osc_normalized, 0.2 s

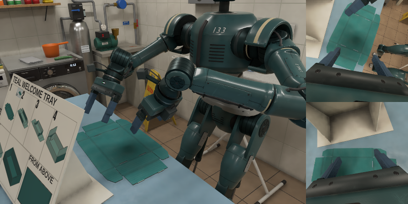R 571 -62 117, 61 11 -79, 19 -98 0, 96. L 487 124 136, 9 -57 -82, -99 -15 -1, 94. Base. Camera 829 644 477, -52 -75 -41, -81 59 -4

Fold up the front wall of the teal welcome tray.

[0.178, 0.066, -0.142, -0.003, 0.028, -0.108, -0.59, -0.052, -0.026, -0.051, 0.009, 0.009, -0.035, -0.51, 0.000, 0.000, 0.000]
